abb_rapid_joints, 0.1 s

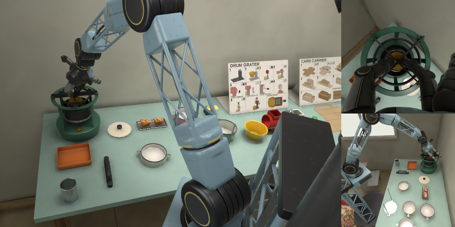R joints 33 33 3 96 12 25 59, 785 -401 1008, 42 -14 -89, -19 -98 6, 15, tips 0 -21 176, 30 125 157, 0 17 179, -30 125 157. Torso joints 485. Base. Camera 100 451 1695, 20 -77 -60, -94 -32 10
MoveAbsJ [33.3,33.3,2.5,95.9,11.5,24.8,59.3], vmax, fine, tool0;
g_MoveTo 15.0;
Set_thumb [0.0,-21.3,175.9];
Set_index [30.3,124.8,156.7];
Set_middle [0.0,17.0,178.6];
Set_ring [-30.3,125.1,156.6];
Set_torso [484.6];
Set_base [0.0,0.0,0.0];

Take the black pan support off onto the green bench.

g_MoveTo 0.0;
Set_thumb [0.0,-18.9,174.9];
Set_index [30.3,123.8,157.7];
Set_middle [0.0,11.6,176.8];
Set_ring [-30.3,124.1,157.6];
Set_base [-0.1,0.0,0.0];
